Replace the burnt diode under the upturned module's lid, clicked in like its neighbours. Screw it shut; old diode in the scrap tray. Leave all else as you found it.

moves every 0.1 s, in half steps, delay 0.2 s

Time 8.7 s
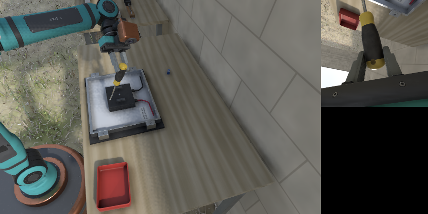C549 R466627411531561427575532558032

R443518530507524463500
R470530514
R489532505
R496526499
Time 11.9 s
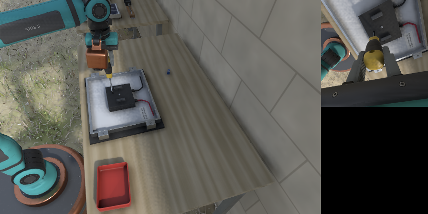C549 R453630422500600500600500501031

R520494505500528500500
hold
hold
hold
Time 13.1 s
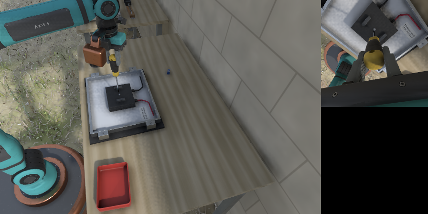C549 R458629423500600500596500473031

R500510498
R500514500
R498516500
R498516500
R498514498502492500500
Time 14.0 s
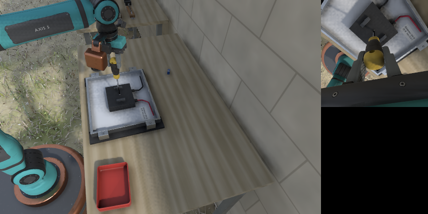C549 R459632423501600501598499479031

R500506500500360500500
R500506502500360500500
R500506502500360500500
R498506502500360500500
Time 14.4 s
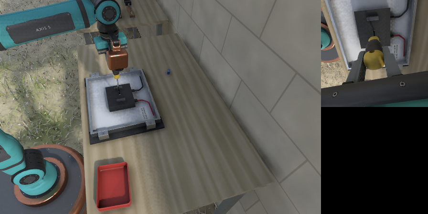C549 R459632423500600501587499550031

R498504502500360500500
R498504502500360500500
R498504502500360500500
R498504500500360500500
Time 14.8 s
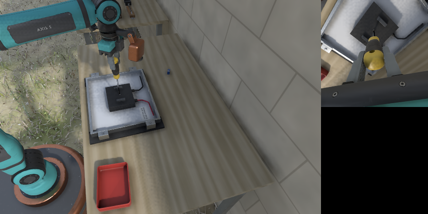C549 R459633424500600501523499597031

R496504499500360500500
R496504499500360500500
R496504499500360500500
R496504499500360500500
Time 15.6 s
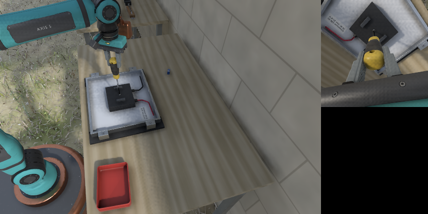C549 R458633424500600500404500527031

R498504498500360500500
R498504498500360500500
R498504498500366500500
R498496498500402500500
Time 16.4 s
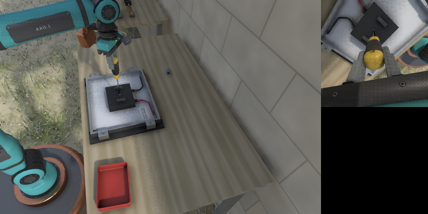C549 R458632424500600499470499405031

R500496500500632500500
R500496500500636498500
R500496500500638498500
R500498500500638498500
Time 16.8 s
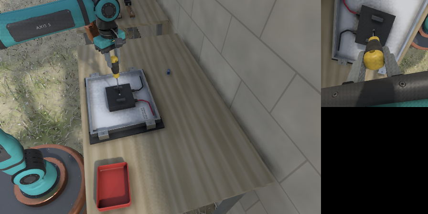C549 R458631424500600499424499435031

R500498500500638500500
R502498500500638500500
R500498498500638500500
R500496498500638498500
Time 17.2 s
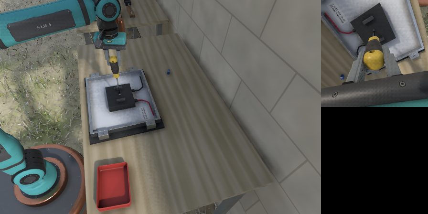C549 R459631424499600499401499510031

R498496498500638498500
R498496498500640498500
R499498496500640500500
R499498496500640500500
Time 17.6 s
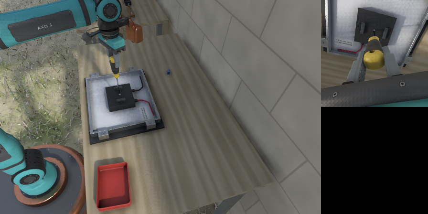C549 R459631424499600500439499579031

R499498496498638500500
R498498498498638500500
R498498498500638500500
R496498497500638500500
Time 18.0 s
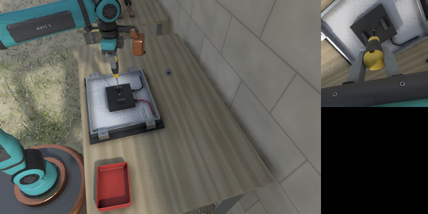C549 R459631423500600501517499599031

R496498497500638500500
R496498497500638500500
R496498497500640500500
R496498499500636500500
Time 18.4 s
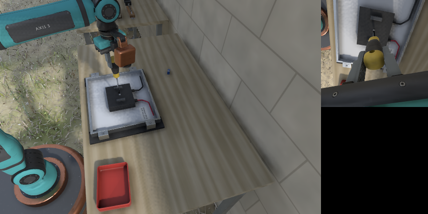C549 R459631423500600501583499556031

R496506499500602502500
R496514499
R498514500500486502500
R500508498500426500500
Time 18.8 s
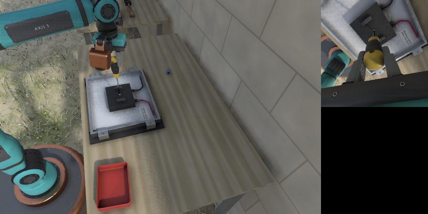C549 R459631423501600500598499483031

R500504500500384500500
R500504500500366500500
R500506500500360500500
R500506500500360500500
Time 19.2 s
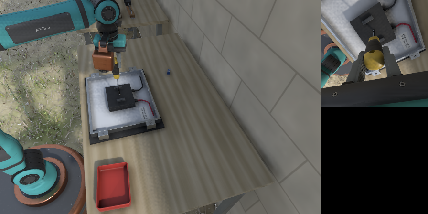C549 R459633423501600501600499508031

R500506502500360502500
R500506502500358502500
R498506502500358500500
R498506502500358500500
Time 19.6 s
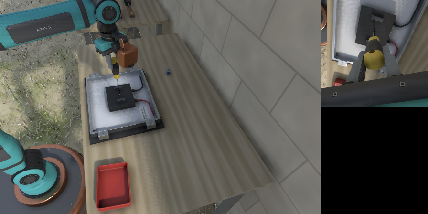C549 R459633423500600501563499578031

R496506501500360500500
R498506502500360502500
R498506500500358502500
R496506499500358502500
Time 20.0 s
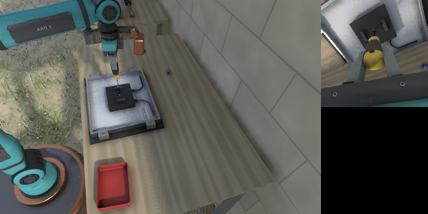C549 R459633424500600500496500600031

R496506499500358502500
R496506499500360500500
R496506499500360502500
R496506499500358500500
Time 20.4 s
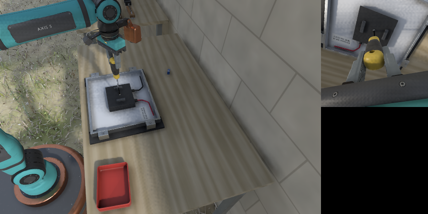C549 R459633424500600500418500558031

R496506497500358500500
R496506497500358500500
R496506497500360502500
R498506498500360502500
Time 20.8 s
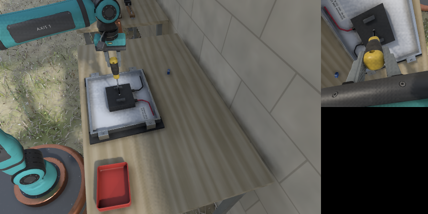C549 R458633424500600500402500480031

R498506498500360500500
R498506498500390500500
R498506498500434500500
hold
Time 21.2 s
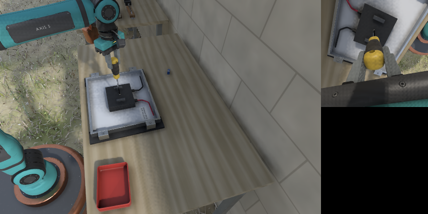C549 R458632424500600500447500415031

hold
hold
hold
R498496500
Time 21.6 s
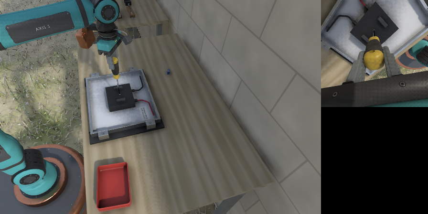C549 R458632424500600500473500404031

R498486500500506500500
R498484500500544500500
R498484500500588500500
R498492500500622500500
R500496502500634500500
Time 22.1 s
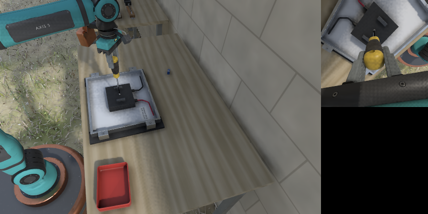C549 R458631424500600499460500408031

R500498500500638498500
R500496500500638498500
R500496500500638498500
R500496500500638500500
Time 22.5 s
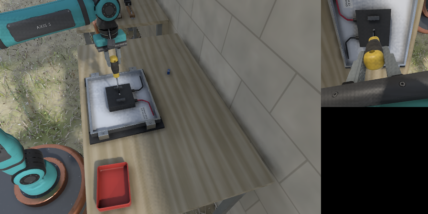C549 R458631424500600499407499462031

R502498498500640500500
R502498498500640500500
R500498498500638498500
R498498498500638498500
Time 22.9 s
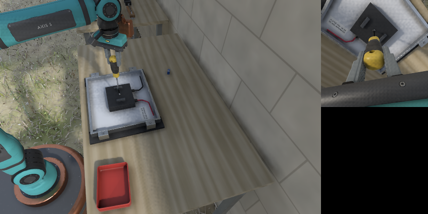C549 R459631424499600500409499542031

R499498496500638498500
R499498496500638500500
R499498496500638500500
R498498498500638500500
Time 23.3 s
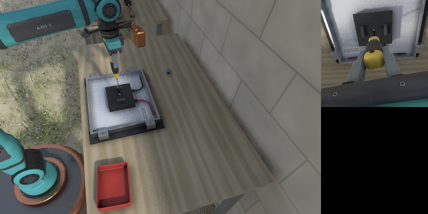C549 R459631424500600501458499591031

R498498498498640500500
R496498497498640500500
R496498497500640500500
R496496497500638500500
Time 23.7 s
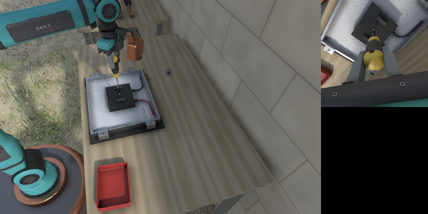C549 R459631423500600501547499588031

R496496497500638500500
R496498497500638500500
R496500499500634500500
R496506499500598500500
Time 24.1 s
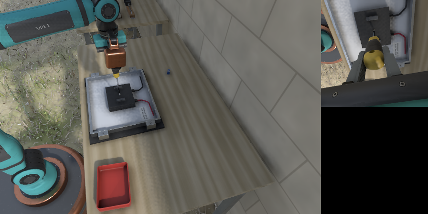C549 R459631423501600501593499536031

R496514499500550500500
R498514500500478502500
R500508498502420502500
R500504500500382502500
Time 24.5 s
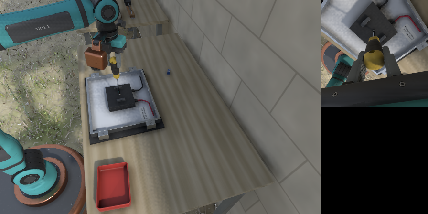C549 R458632423501600500597499476031

R500504500500366502500
R500504500500360500500
R500504500500360500500
R498504502500360500500
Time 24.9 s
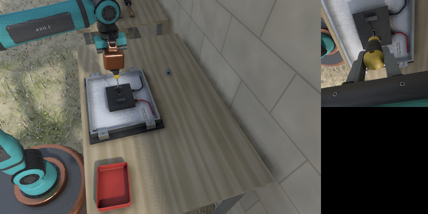C549 R459632423501600500592499539031

R498504502500360500500
R498504502500358502500
R498504502500358502500
R498504502500358502500
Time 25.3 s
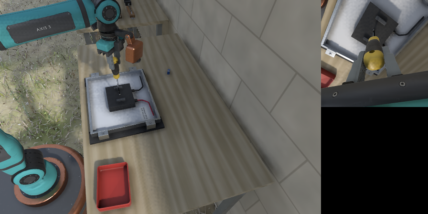C549 R459632423500600501535499594031

R496504501500360502500
R496504499500360502500
R496504499500360502500
R496504499500358502500
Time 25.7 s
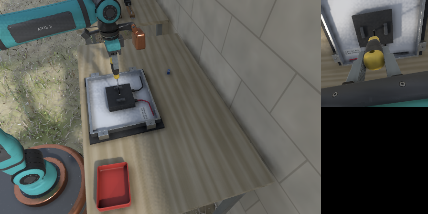C549 R459632424500600500464500593031

R496504499500358502500
R496504499500358502500
R496504497500360500500
R496504497500360500500
